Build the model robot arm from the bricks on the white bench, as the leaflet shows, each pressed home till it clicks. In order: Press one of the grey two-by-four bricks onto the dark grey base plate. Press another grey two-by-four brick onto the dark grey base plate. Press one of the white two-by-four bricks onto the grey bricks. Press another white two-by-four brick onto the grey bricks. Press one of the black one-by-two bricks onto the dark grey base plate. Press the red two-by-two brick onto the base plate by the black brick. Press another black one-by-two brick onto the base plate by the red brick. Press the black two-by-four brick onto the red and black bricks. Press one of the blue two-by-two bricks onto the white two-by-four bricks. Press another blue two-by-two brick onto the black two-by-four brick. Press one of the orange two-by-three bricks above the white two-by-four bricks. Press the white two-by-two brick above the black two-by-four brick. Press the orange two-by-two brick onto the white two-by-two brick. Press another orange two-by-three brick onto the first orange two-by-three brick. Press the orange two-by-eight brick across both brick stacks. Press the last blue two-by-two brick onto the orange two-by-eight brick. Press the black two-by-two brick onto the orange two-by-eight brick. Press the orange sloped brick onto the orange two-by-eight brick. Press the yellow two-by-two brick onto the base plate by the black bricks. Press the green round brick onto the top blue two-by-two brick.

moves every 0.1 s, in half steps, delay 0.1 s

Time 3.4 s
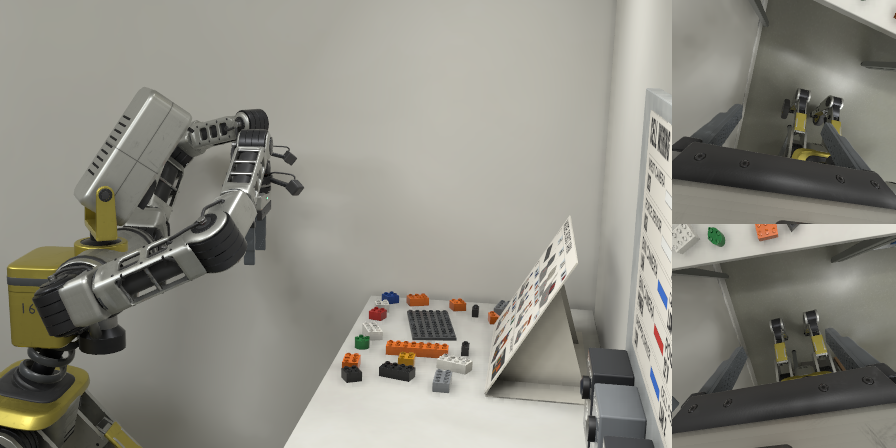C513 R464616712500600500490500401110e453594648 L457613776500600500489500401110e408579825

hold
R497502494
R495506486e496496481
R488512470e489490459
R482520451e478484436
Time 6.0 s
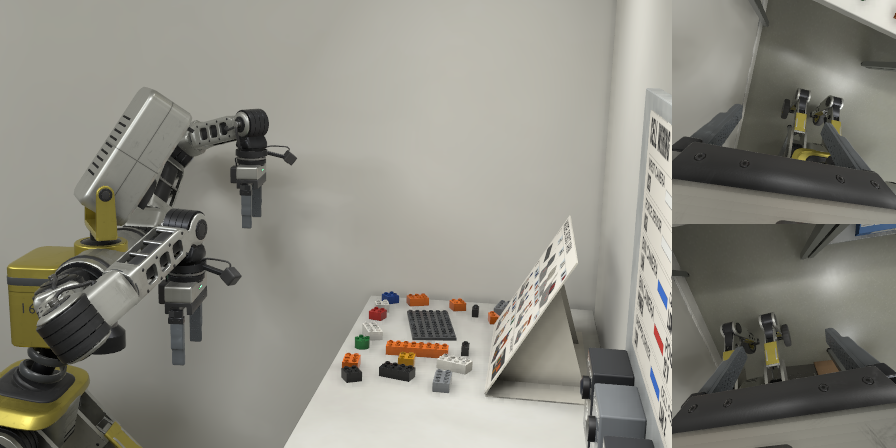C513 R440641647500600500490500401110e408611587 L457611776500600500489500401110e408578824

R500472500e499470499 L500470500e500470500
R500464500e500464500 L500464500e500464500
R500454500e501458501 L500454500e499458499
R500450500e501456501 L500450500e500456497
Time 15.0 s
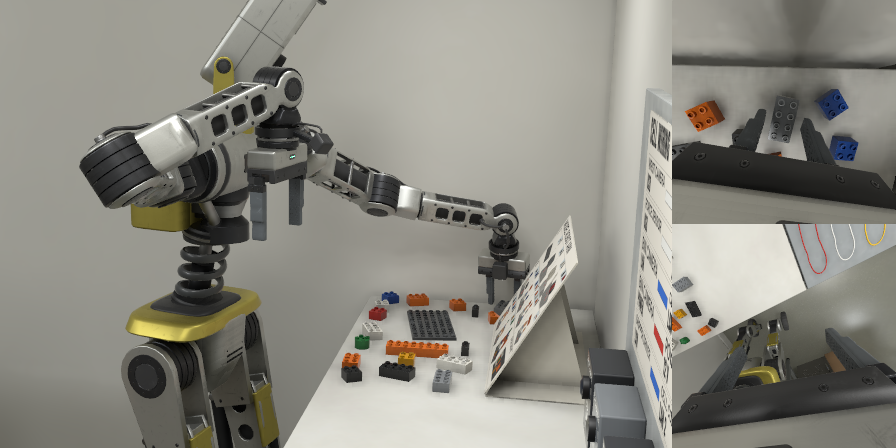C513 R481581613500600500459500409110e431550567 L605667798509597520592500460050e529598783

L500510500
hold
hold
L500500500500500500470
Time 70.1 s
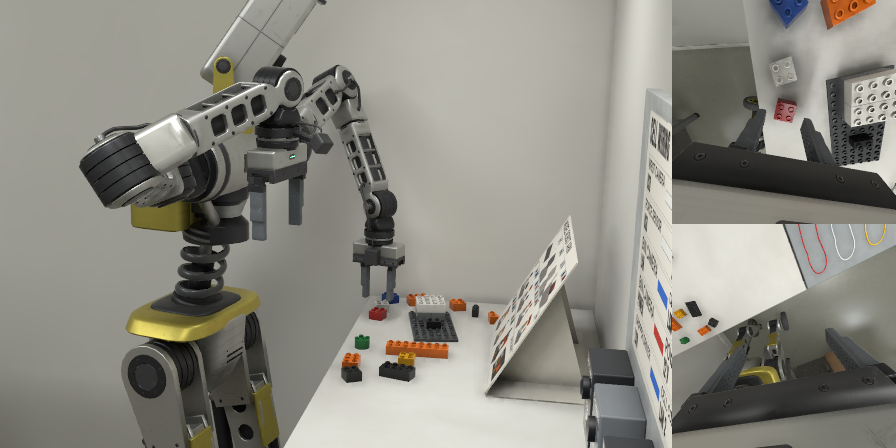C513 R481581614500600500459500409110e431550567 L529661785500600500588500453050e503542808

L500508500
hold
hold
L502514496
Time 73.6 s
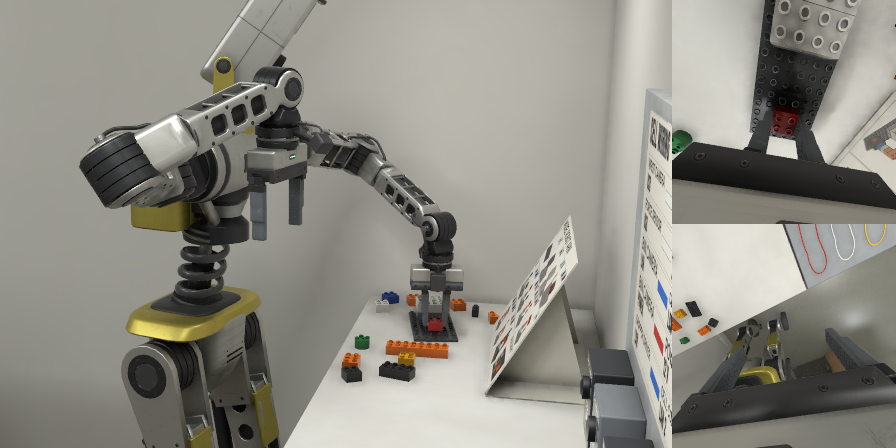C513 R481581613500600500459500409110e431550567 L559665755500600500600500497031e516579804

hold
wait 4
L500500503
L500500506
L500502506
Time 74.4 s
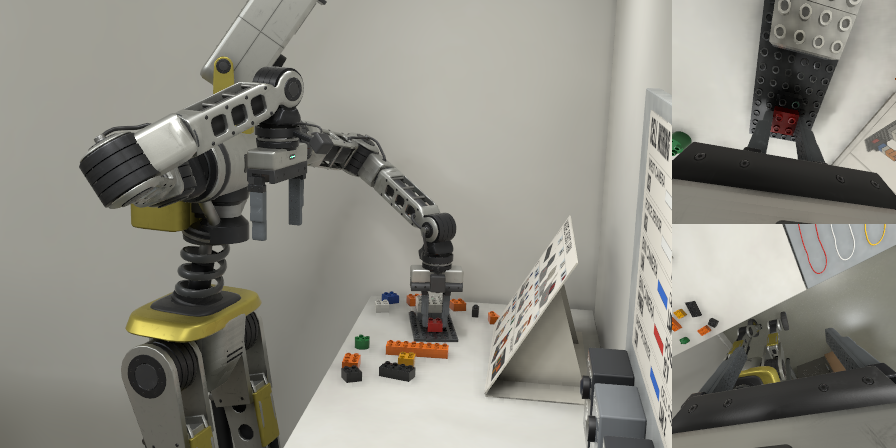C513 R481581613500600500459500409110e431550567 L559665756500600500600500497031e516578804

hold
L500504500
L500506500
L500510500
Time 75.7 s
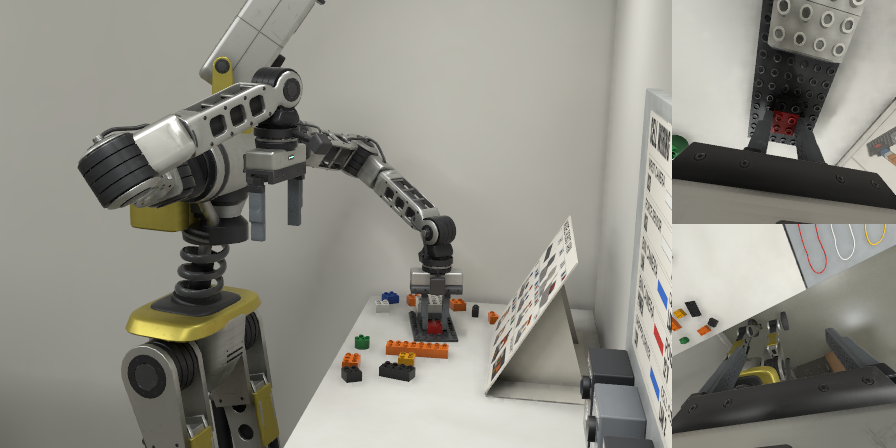C513 R481581613500600500459500409110e431550567 L559667756500600500600500497031e516579804

L500500500500500500519
hold
hold
hold
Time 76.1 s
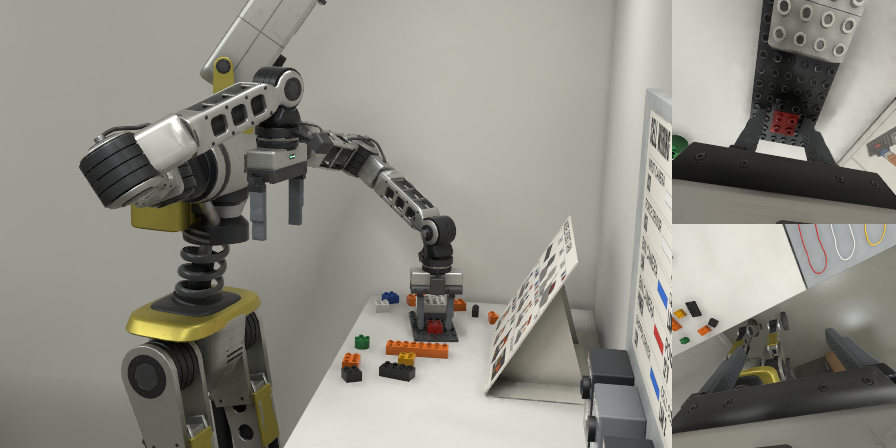C513 R481581613500600500459500409110e431550567 L559667756500600500600500497050e516579804

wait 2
L500488500
L504474504500498500500
L515456519500486500500
L531448537500468500500
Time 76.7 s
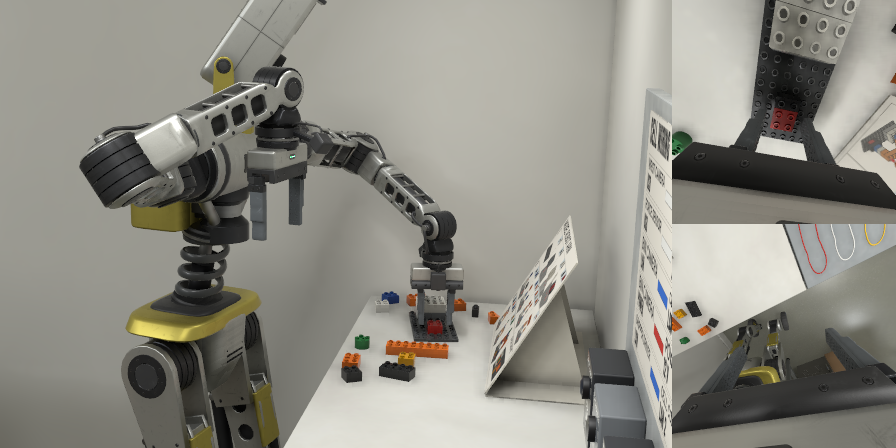C513 R481581613500600500459500409110e431550567 L561660759500600500600500504050e515575805

L545456554500444500500
L553472566500422500500
L555484571500410500500
L555488571501404499500
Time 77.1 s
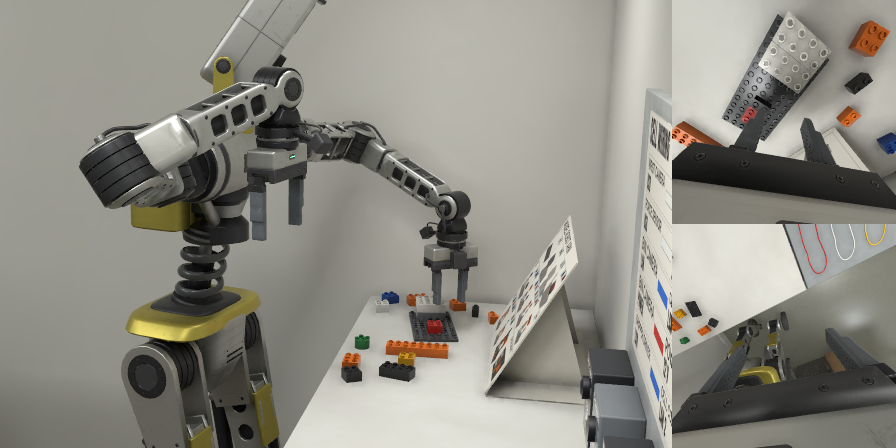C513 R481581613500600500459500409110e431550567 L572654773500600500581500559050e514571806

L556490569501404499500
L556494569500408500500
L553504566500422500500
L547516560501440499500
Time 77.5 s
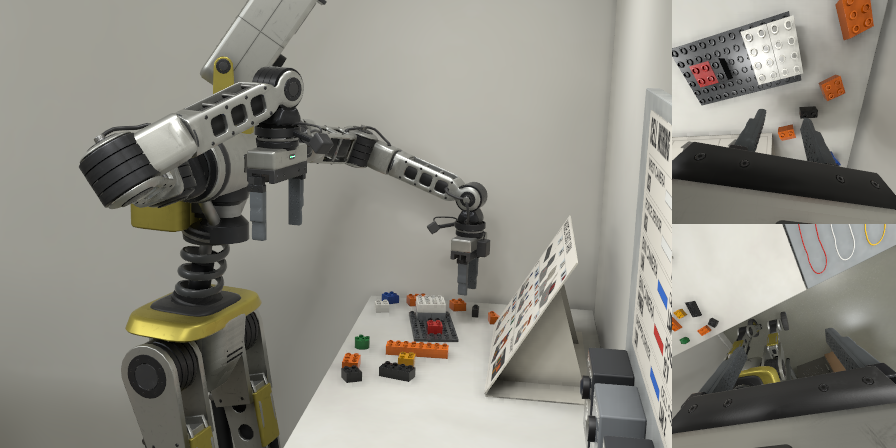C513 R481581613500600500459500409110e431550567 L583654785500600499535501594050e517576804

L534530542501464499500
L520538525e516524482
L508532512501498499500
L503520503
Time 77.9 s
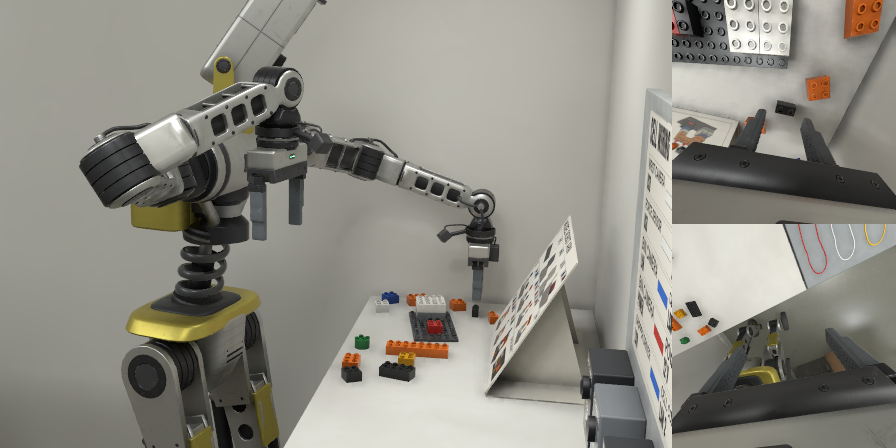C513 R481581613500600500459500409110e431550567 L588661792500600499519500598050e520581800

L500512500
hold
hold
hold
L500512500
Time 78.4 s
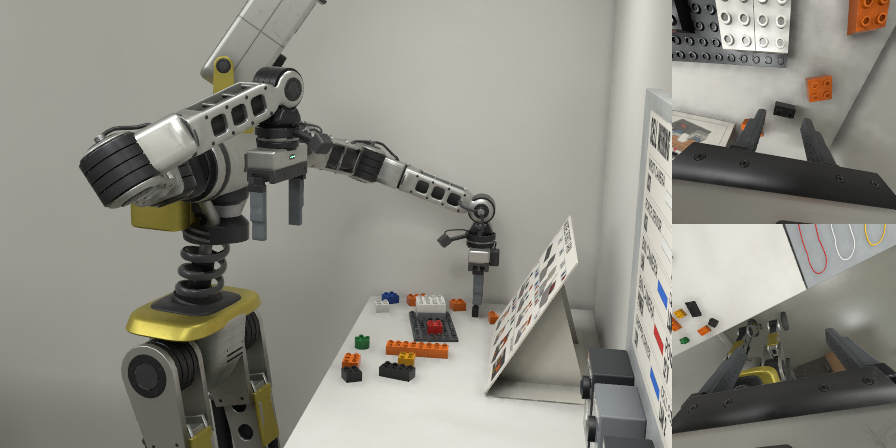C513 R481581613500600500459500409110e431550567 L588662792500600500519500598050e520582800

L500526500
L501530499
L501526499500502500500
L500518500
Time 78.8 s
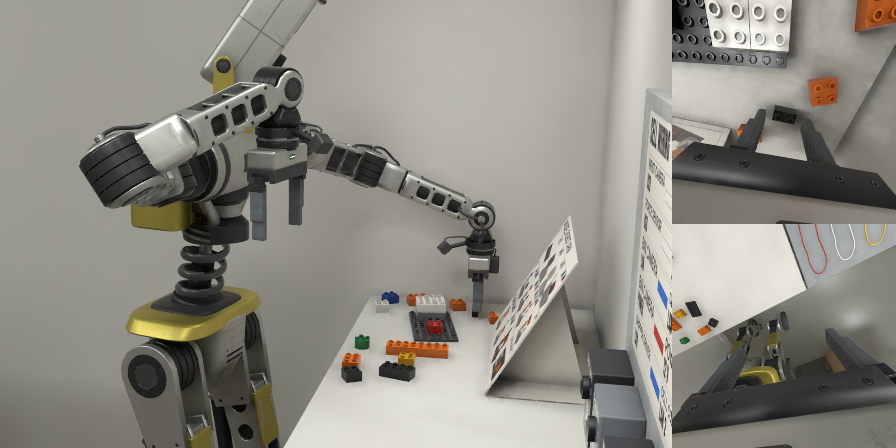C513 R481581613500600500459500409110e431550567 L588667792500600500520500598050e521585798

L500510500
L500504500
hold
L500500500500500500470
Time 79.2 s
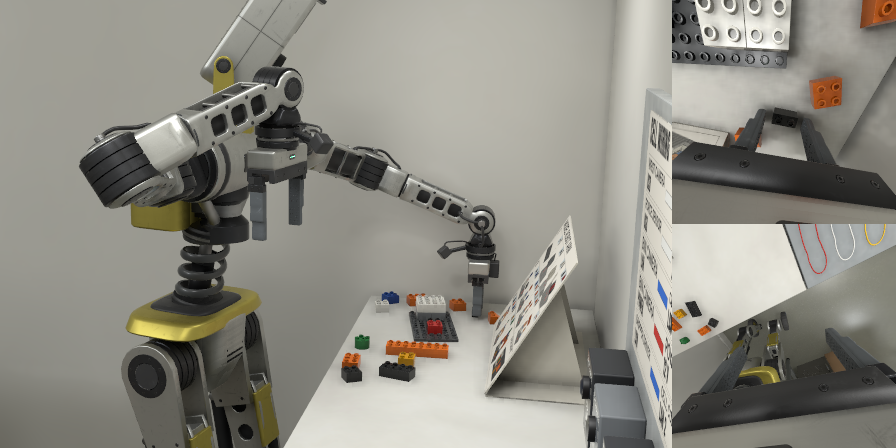C513 R481581613500600500459500409110e431550567 L588669792500600500520500598050e521586798

hold
L500500500
hold
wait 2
L500490500
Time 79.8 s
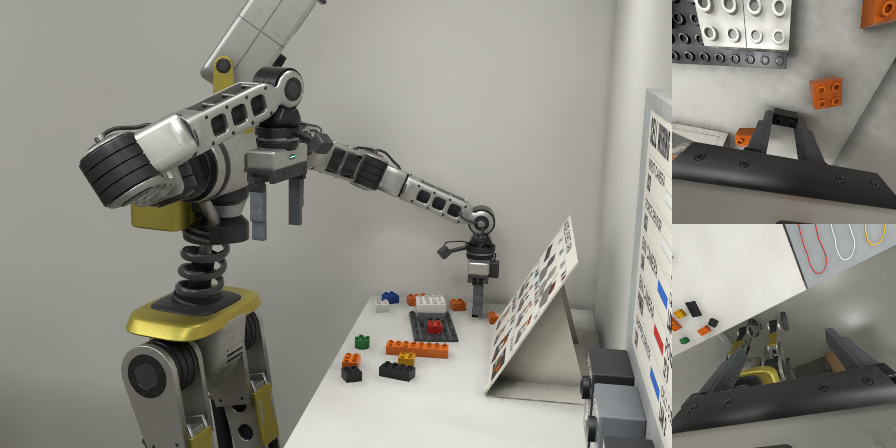C513 R481581613500600500459500409110e431550567 L588669792500600500520500598031e521586798

L497476497
L491460484500506500500
L479452468500518500500
L462452442500542500500
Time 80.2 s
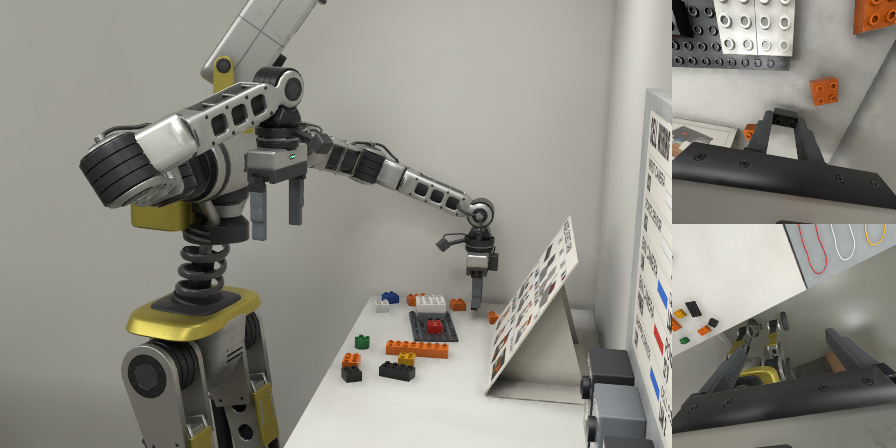C513 R481581613500600500459500409110e431550567 L586661788501600500526500597031e519580801

L449460422500566503500
L444472416500582503500
L444480416499586501500
L444486416499588501500
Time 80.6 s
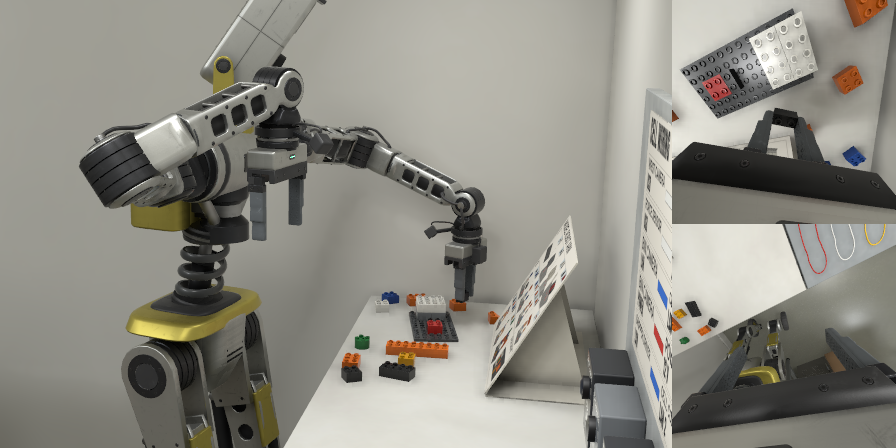C513 R481581613500600500459500409110e431550567 L574654771501600500573499568031e516573805

L445488417499588501500
L449498422500580503500
L452510427500570503500
L461530441499554501500
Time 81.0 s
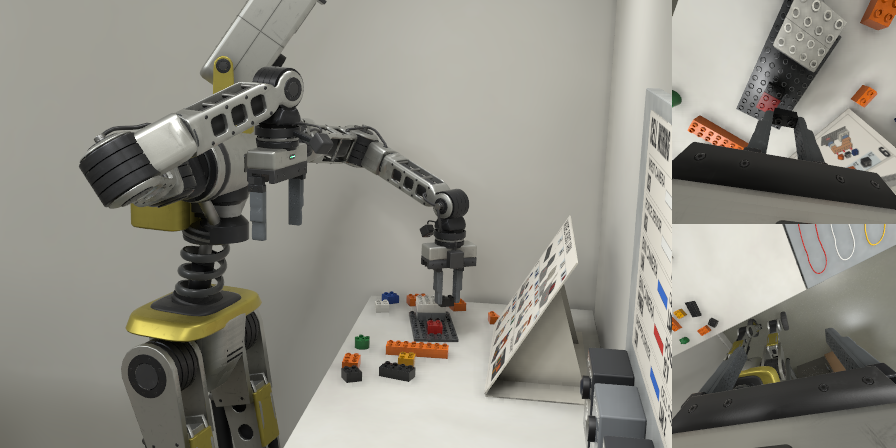C513 R481581613500600500459500409110e431550567 L562654753500600500599500510031e516575804

L472544458499536501500
L483548475499518501500
L493542490500506500500
L499530496
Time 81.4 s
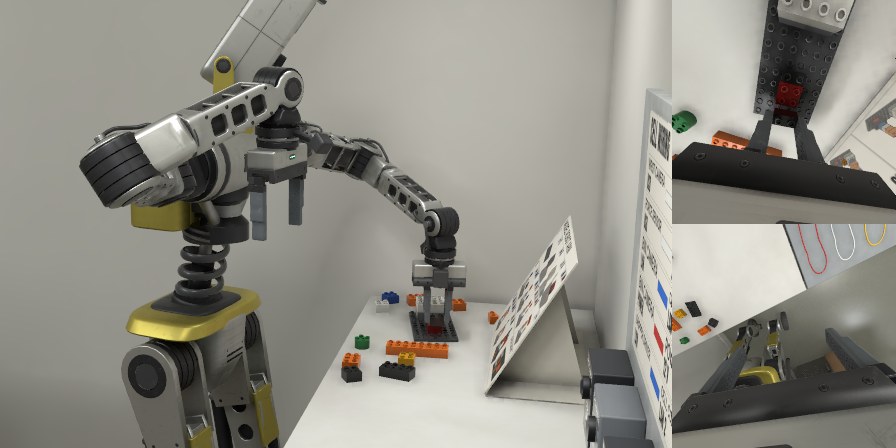C513 R481581613500600500459500409110e431550567 L559663748499600500600501498031e518582802

L500518500
hold
hold
hold
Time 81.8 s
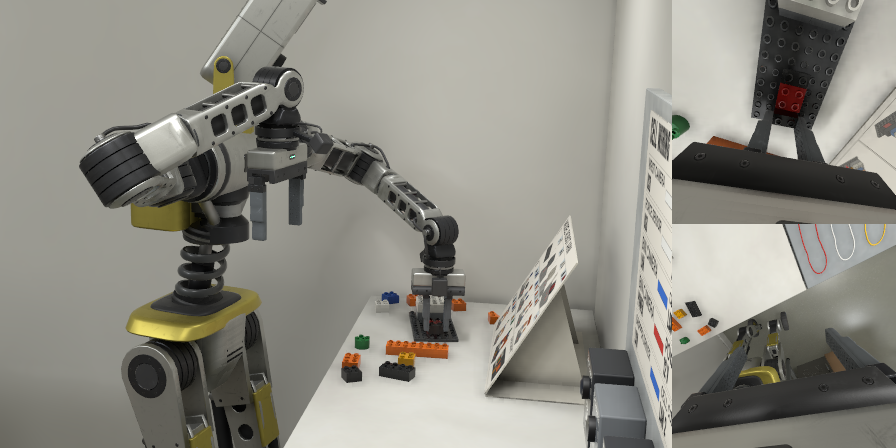C513 R481581613500600500459500409110e431550567 L559665748500600500600500498031e518583801

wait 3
L501502504
L501502507
L500502506
hold
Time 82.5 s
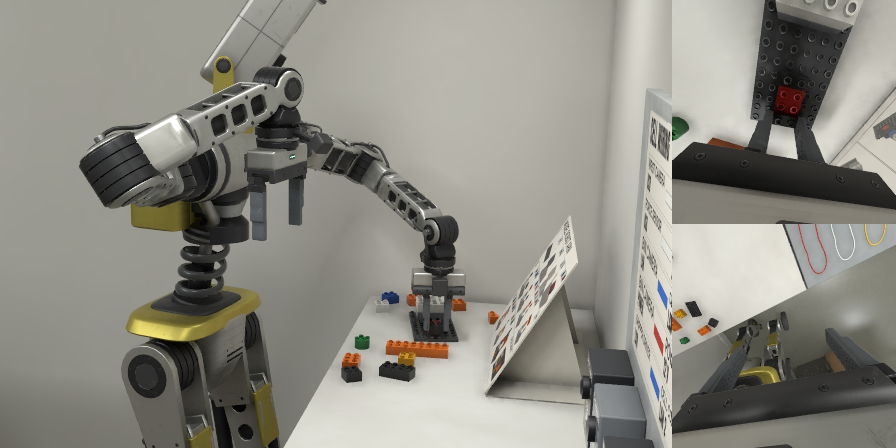C513 R481581613500600500459500409110e431550567 L559665749500600500600500498031e518583801

L500504500
L500506500
L500510500
L500512500
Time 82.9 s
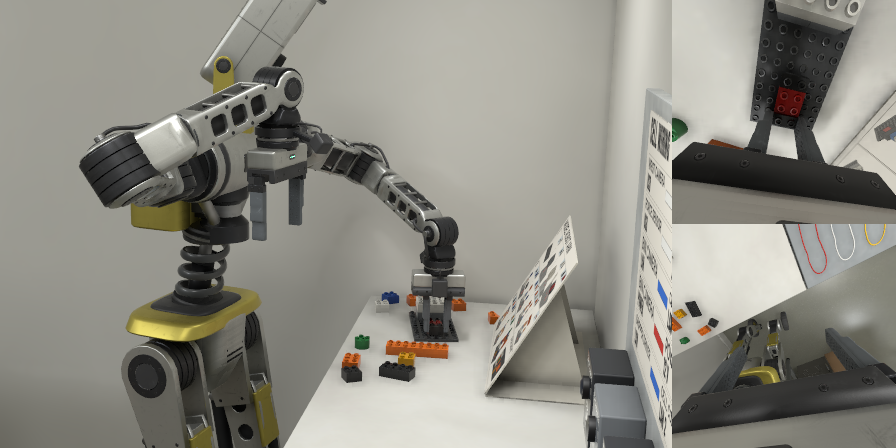C513 R481581613500600500459500409110e431550567 L559666749500600500600500498031e518583801

L500514500
L500516500
hold
hold
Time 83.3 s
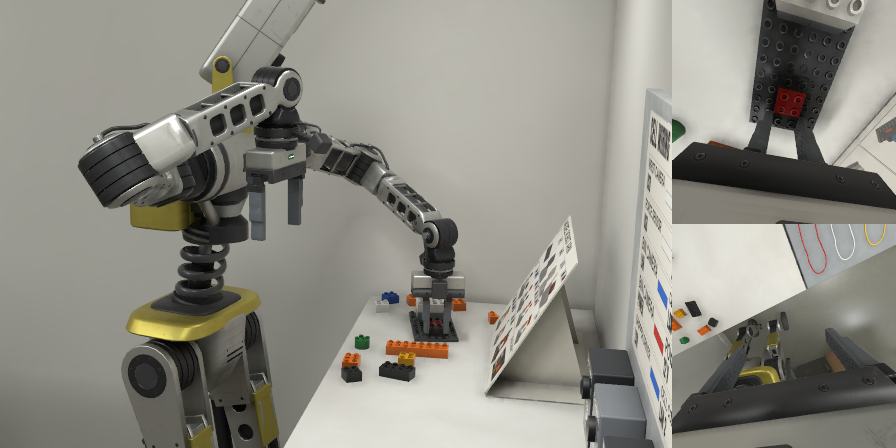C513 R480581613500600500459500409110e431550567 L559667749500600500600500498031e518584801

hold
L500508500500500500500
L500502500
L500500500
L500500500500500500519
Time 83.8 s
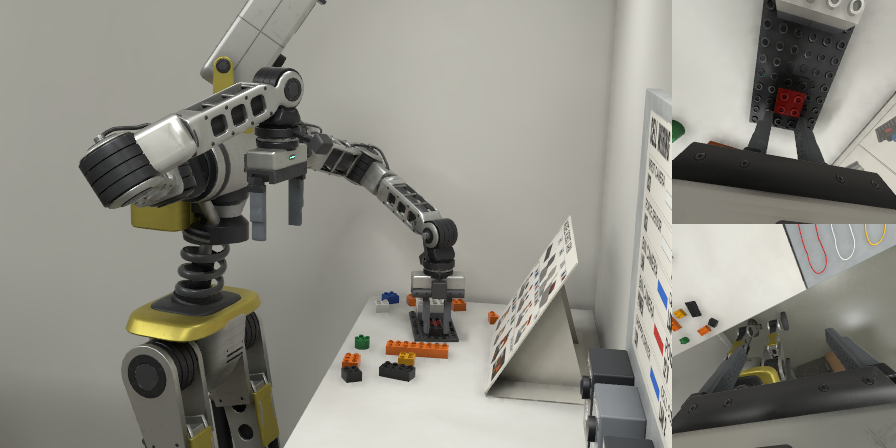C513 R481581613500600500459500409110e431550567 L559667749500600500600500498031e518583801

hold
hold
hold
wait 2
L499488499
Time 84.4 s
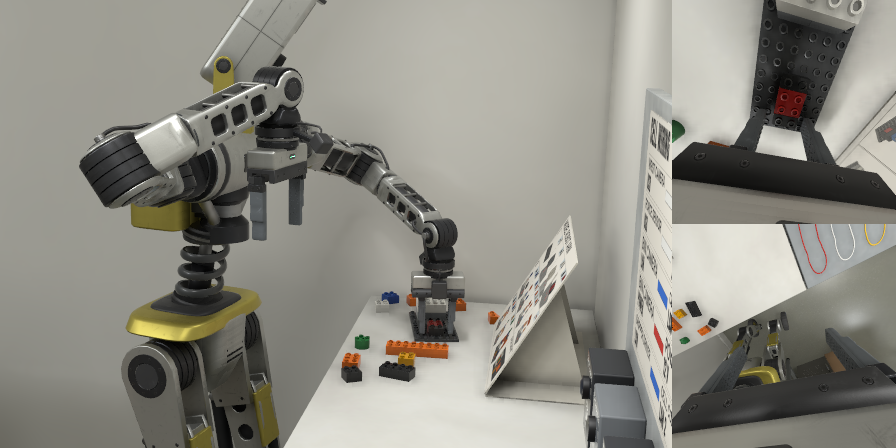C513 R481581613500600500459500409110e431550567 L559667749500600500600500498050e518583801

L497474494
L489456480
L480448458
L464454429
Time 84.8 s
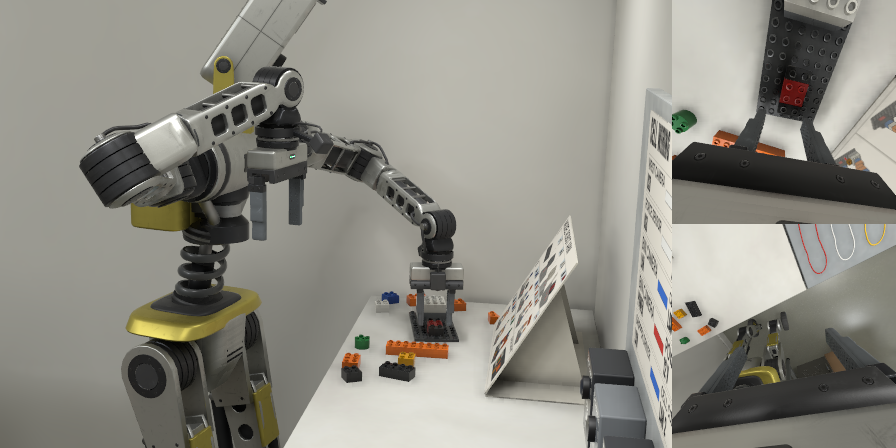C513 R481581613500600500459500409110e431550567 L557658745501600500600499498050e518581802

L452468408
L452476408
L460480419
L467484435
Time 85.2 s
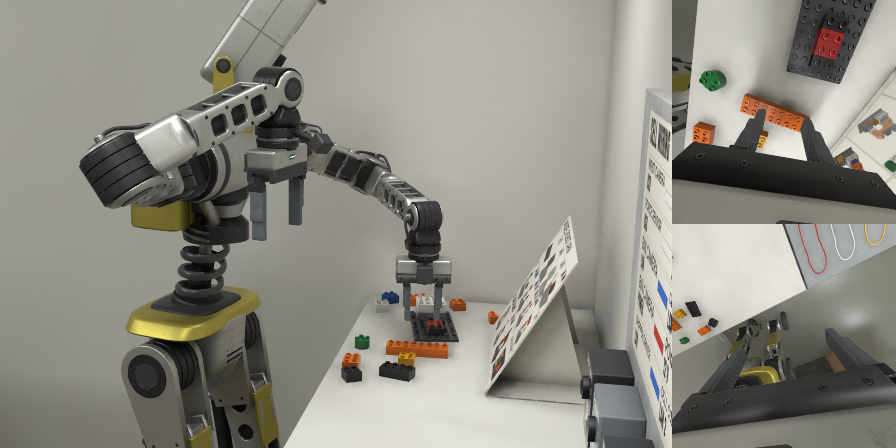C513 R481581613500600500459500409110e431550567 L546652724501600500600499498050e523591794

L473490451
L483494470
L491496481
L496498490
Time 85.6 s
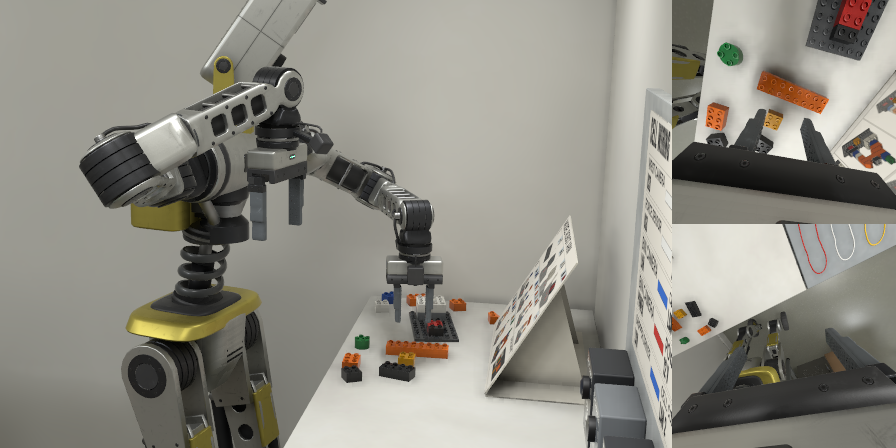C513 R481581613500600500459500409110e431550567 L543651719501600500600499498050e526596789

hold
hold
hold
B502500505
B509500519
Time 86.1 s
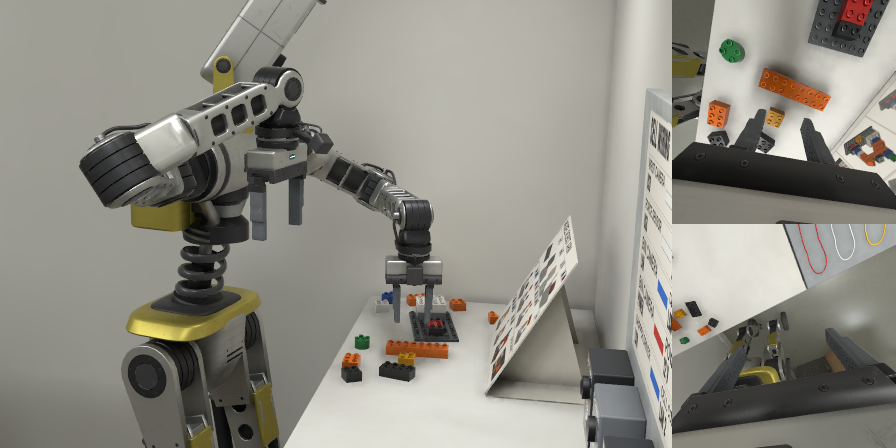C513 R481581614500600500459500409110e432550567 L543650718501600500600499499050e526596789

L501502501 B516500534
B519501539
L501502501 B515501530
R499500501
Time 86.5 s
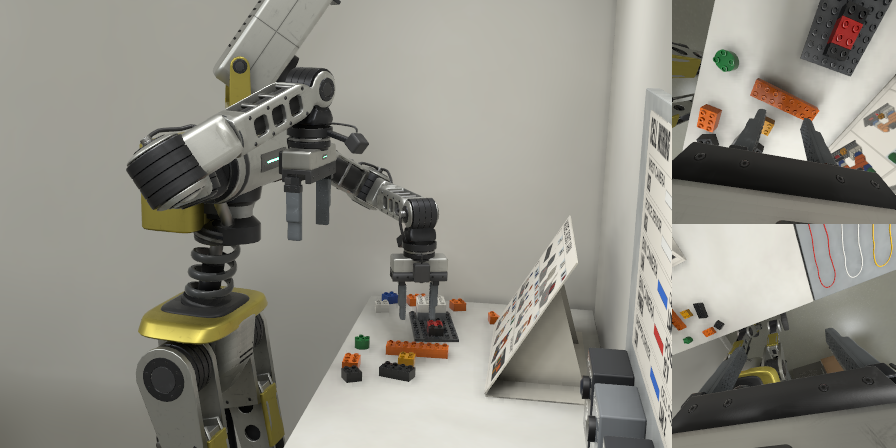C513 R497581615500600500469500405110e451550564 L547651726500600500600500509050e522596794

hold
hold
hold
L501500499
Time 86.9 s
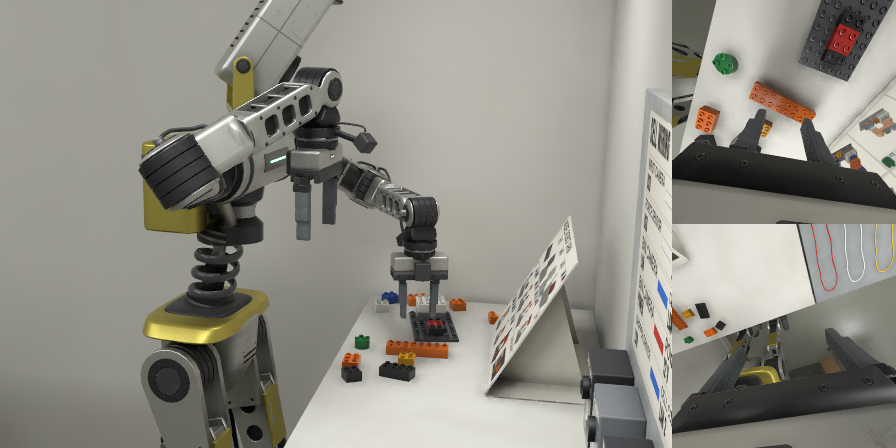C513 R496581615500600500469500405110e451550564 L547651726500600500600500509050e522596794

hold
hold
hold
L496500490500494500500
L491500478500486500500
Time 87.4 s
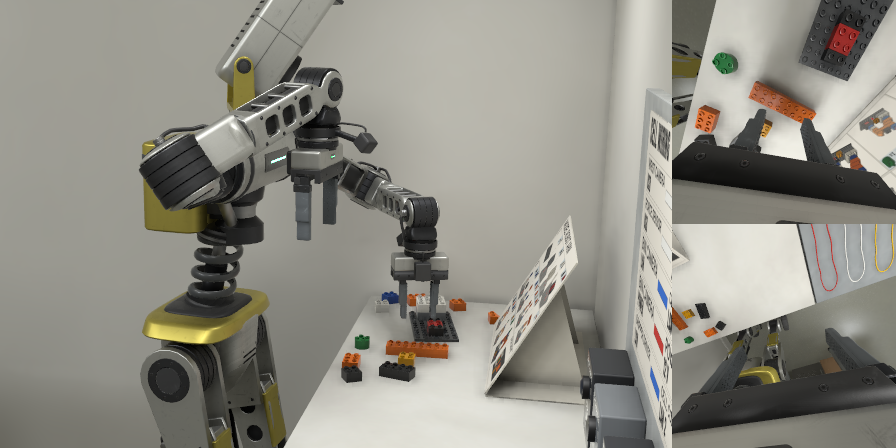C513 R496581615500600500469500405110e451550564 L547651726500600500600500509050e523596793

L484502460500472500500
L479502445500456500500
L474502431500438500500
L470504424500424500500
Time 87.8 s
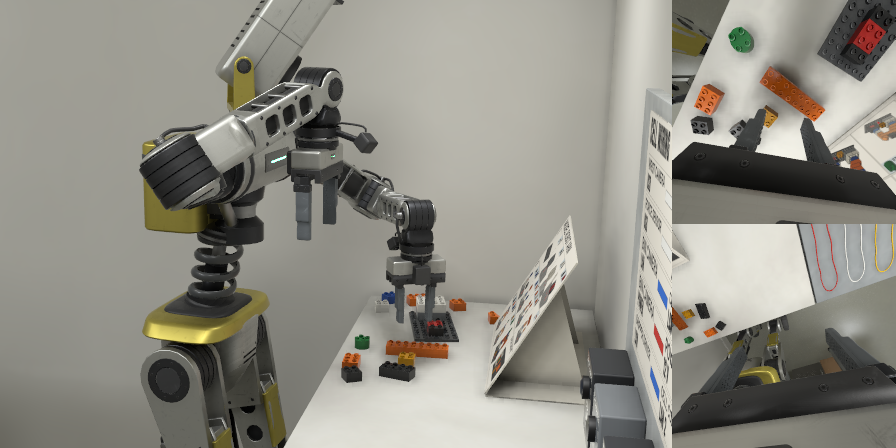C513 R496581615500600500469500405110e451550564 L543651716500600500594500534050e526605784

L469506422500418500500e524536426
L470508424500422500500e536510433
L477518434501436499500e530506442
L481530447500452500500e509518451
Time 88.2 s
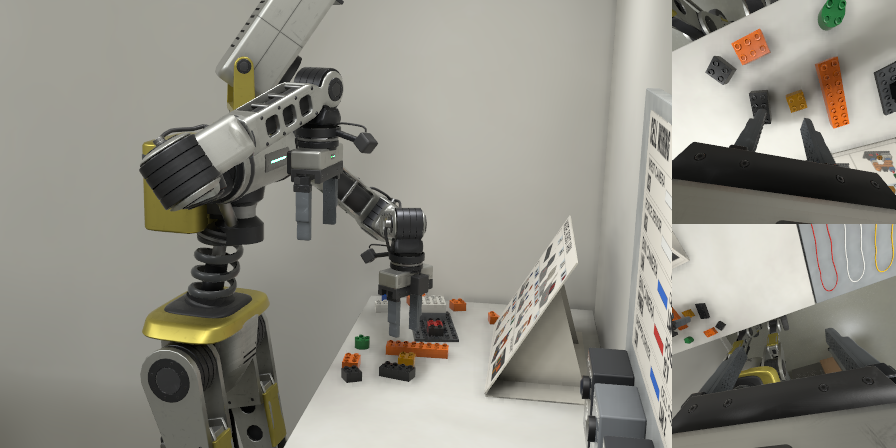C513 R496581615500600500469500405110e451550564 L537652700500600500561500579050e531610769

L486538467500474500500
L492538483
L497528494
L499518499
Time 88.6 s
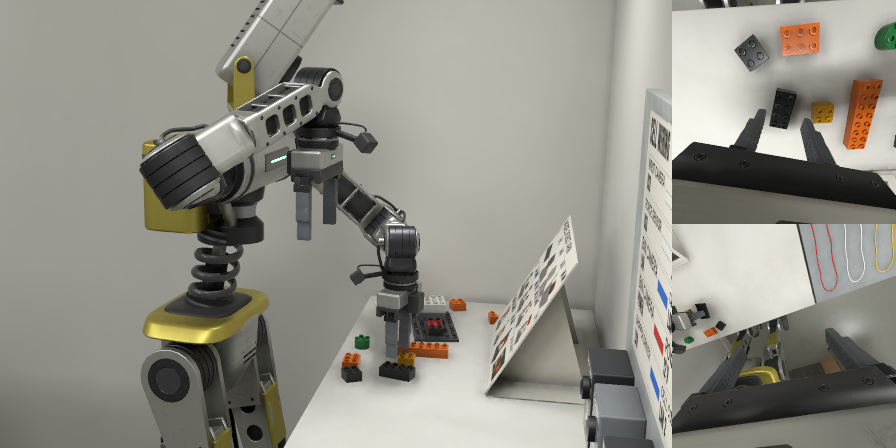C513 R496581615500600500469500405110e451550564 L534660693500600501547500588050e530614765

L500508500
hold
hold
L501514499
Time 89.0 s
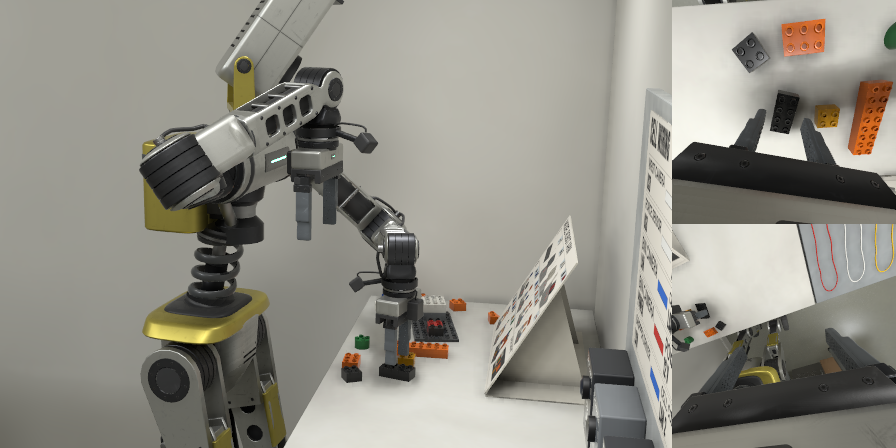C513 R496581615500600500469500405110e451550564 L534662693500600500547500588050e530614765

L501526499
L499530499
L499526499499500499500
L500518500
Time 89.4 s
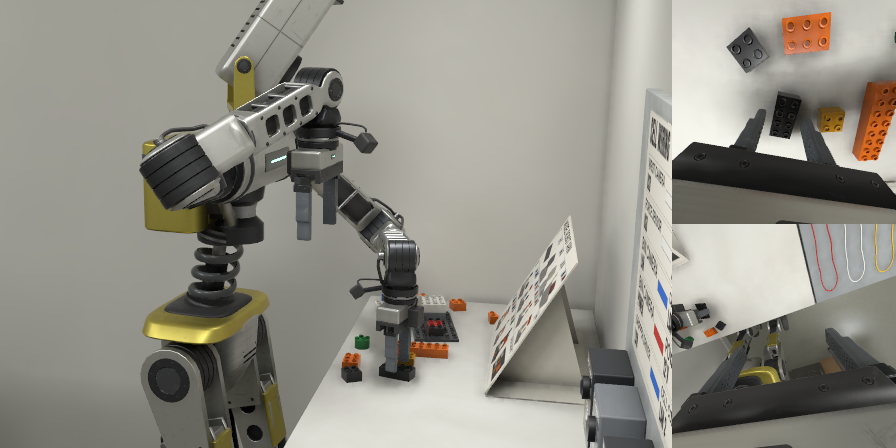C513 R496581615500600500469500405110e451550564 L534667693500600500547500588050e528615765

L500510500
hold
hold
L500500500500500500470
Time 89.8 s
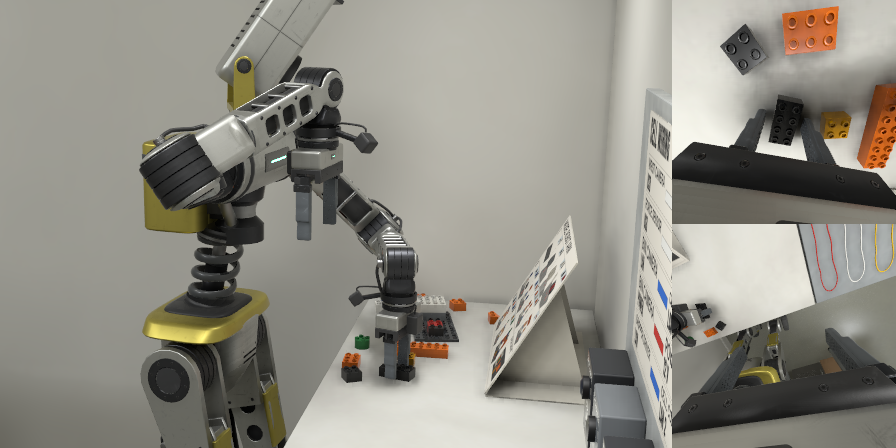C513 R496581615500600500469500405110e451550564 L534669693500600500547500588050e528616765

hold
hold
hold
hold
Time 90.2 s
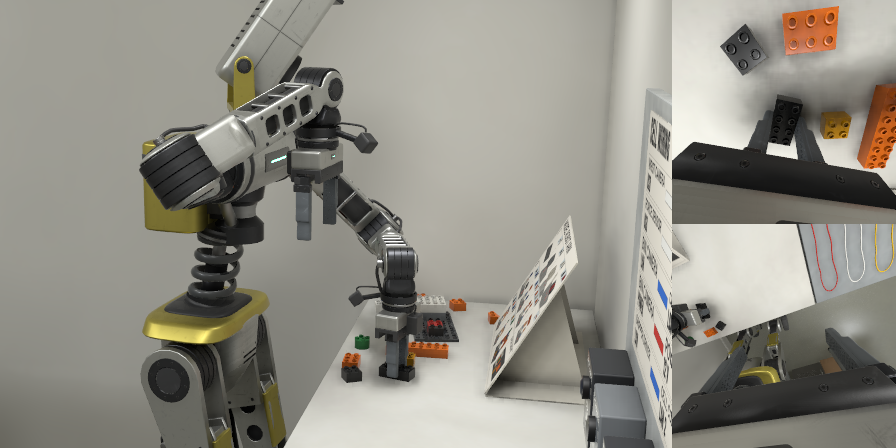C513 R496581615500600500469500405110e451550564 L534669693500600500547500588031e528616765

hold
hold
hold
L501500499
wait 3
L501490501
L503476506
L509462522500504500500
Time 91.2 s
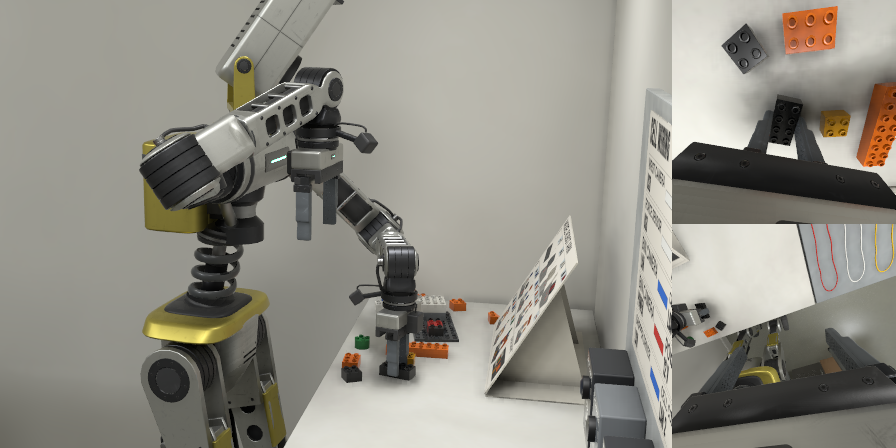C513 R496581615500600500469500405110e451550564 L535666693501600500547500588031e528615766

L517454542500512500500
L527456570499530501500
L538464596501546501500
L544474612501560501500
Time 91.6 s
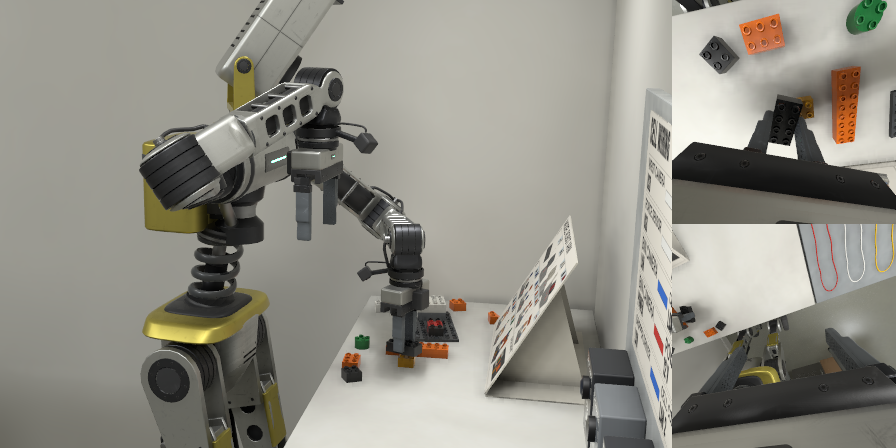C513 R496581615500600500469500405110e451550564 L541657710501600500568500573031e529605779

L547480618499570501500
L547482618499576501500
L547484618500576500500
L545490613500568500500
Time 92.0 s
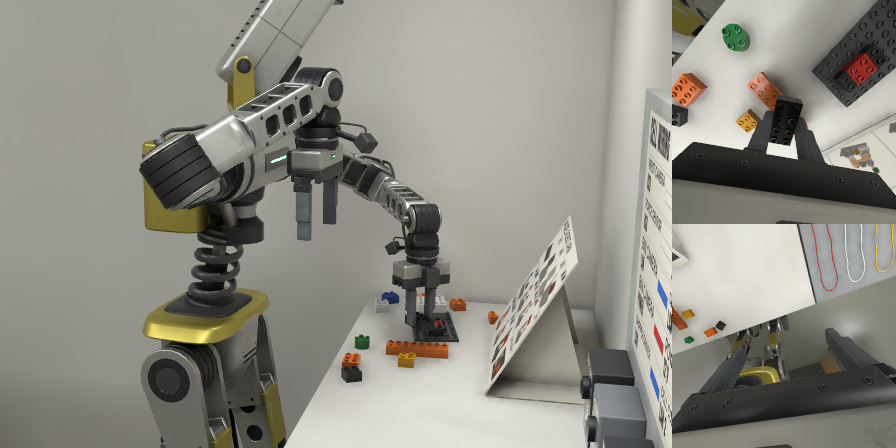C513 R496581615500600500469500405110e451550564 L550653733500600499594500533031e522587799

L543498608500558500500
L535508590500544500500
L527518570500530500500
L518526546
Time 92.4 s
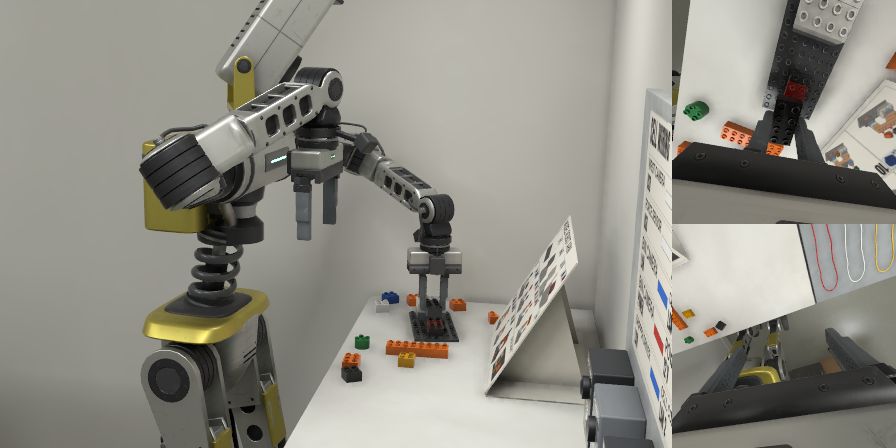C513 R496581615500600500469500405110e451550564 L559655753500600499600500499031e515577806

L509532527
L504526513
L503518503500502500500
hold
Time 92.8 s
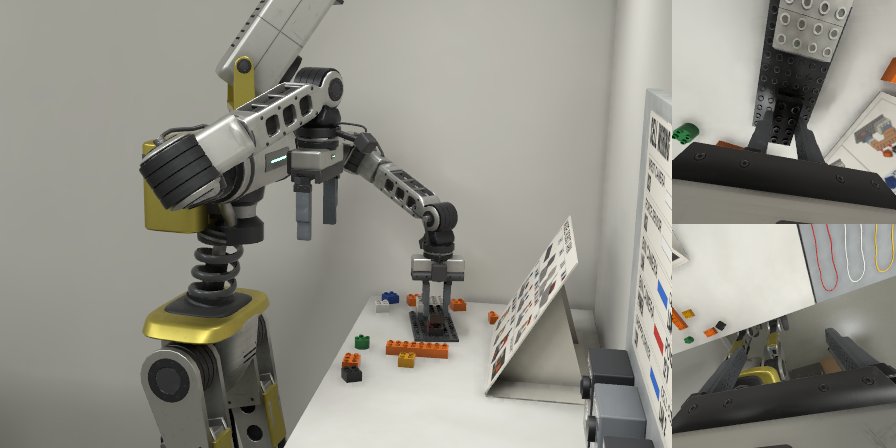C513 R496581615500600500469500405110e451550564 L560660756500600499600500498031e515578806

hold
L499500499
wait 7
L500502503
L500504503
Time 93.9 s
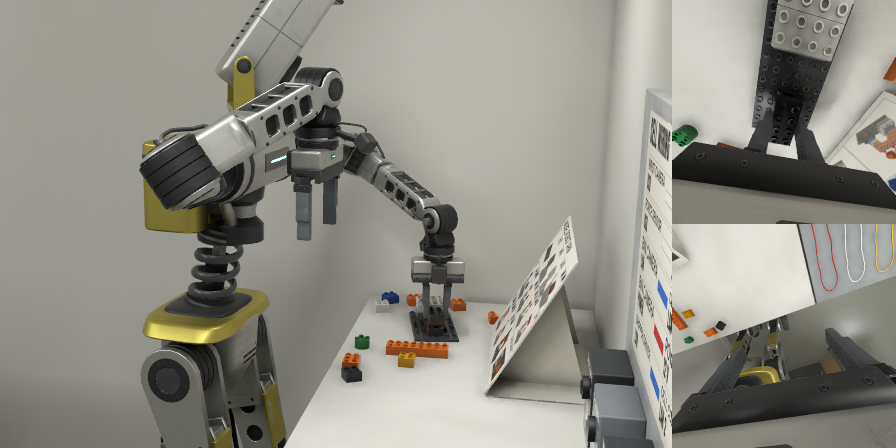C513 R496581615500600500469500405110e451550564 L559661756500600499600500498031e515578806

L499506501
L500512500
L500520500
L500526500
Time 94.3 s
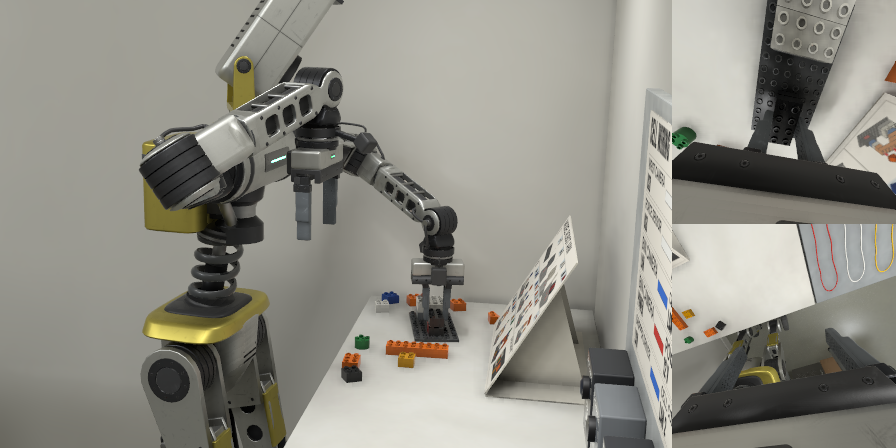C513 R495581615500600500469500405110e451550564 L559662756500600499600500498031e515579806

L500532500500500500500
L499530499
hold
hold
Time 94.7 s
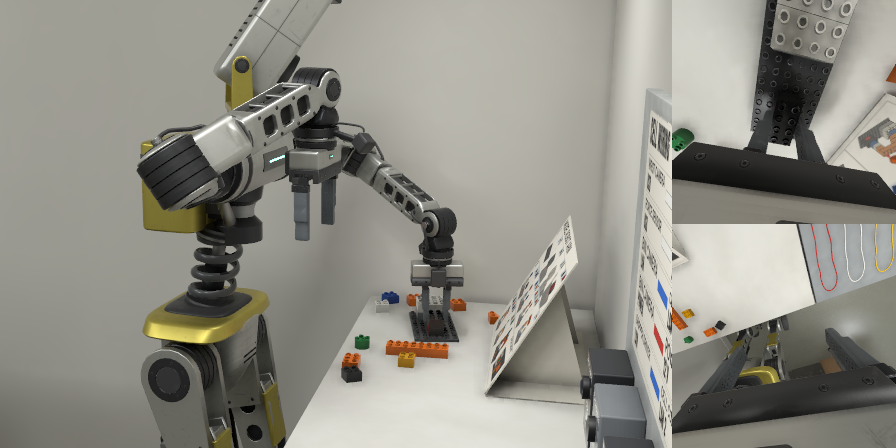C513 R495582615500600500469500405110e451550564 L559663756501600500600499498031e515579806

hold
L500514500500500500500
L500502500
L500500500
L500500500500500500519
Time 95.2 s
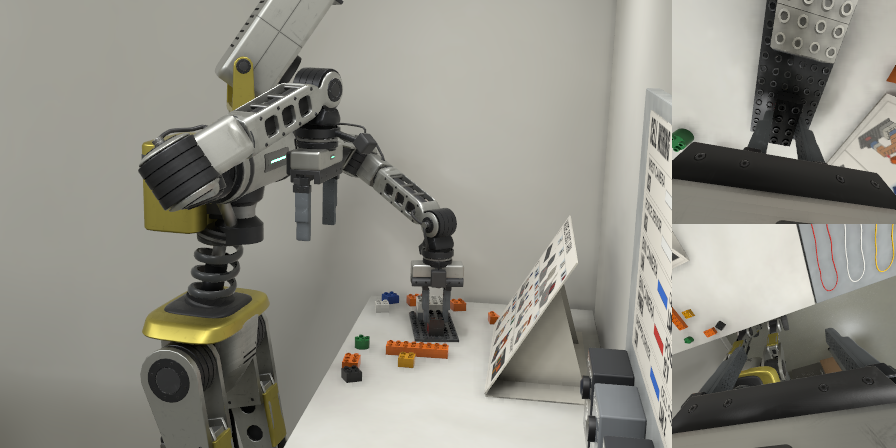C513 R496581615500600500469500405110e451550564 L559663756501600500600499498031e515579806

hold
hold
hold
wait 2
L501488499
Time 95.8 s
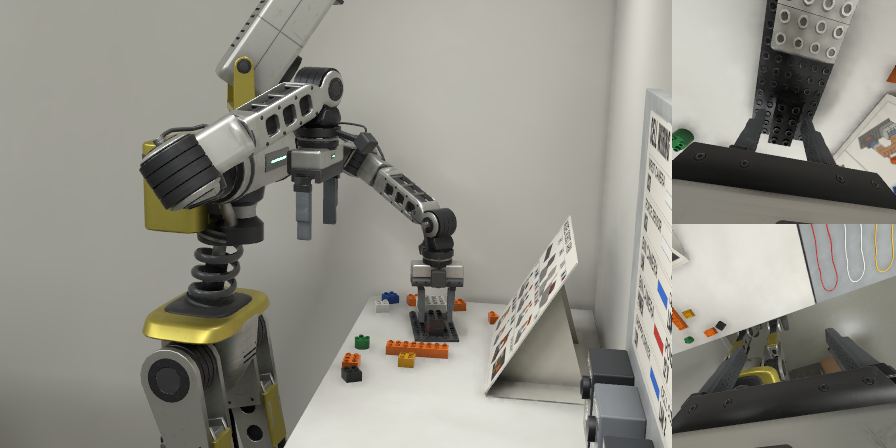C513 R496581615500600500469500405110e451550564 L559663756501600500600499498050e515579806

L503474500500498500500
L513456505497494500500
L527444508494490500500
L555446518489482500500
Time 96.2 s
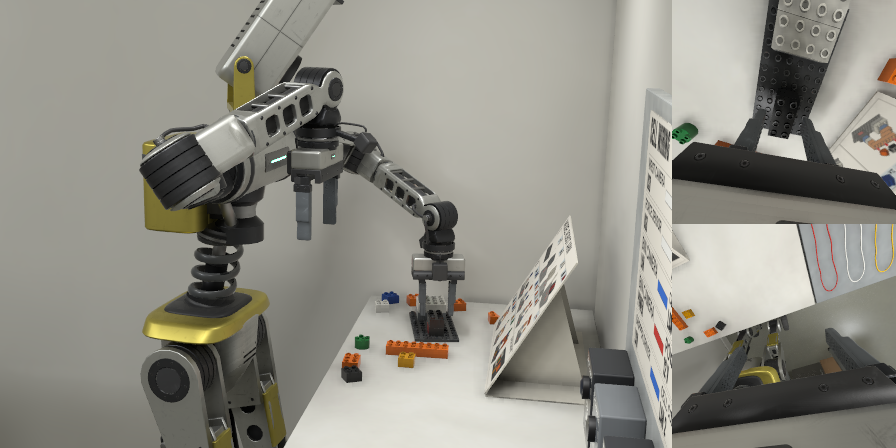C513 R496581615500600500469500405110e451550564 L561656757501600498600499501050e514576807

L581460526482470498507
L603482538473458495500
L613500548468448492500
L608506569466442487500
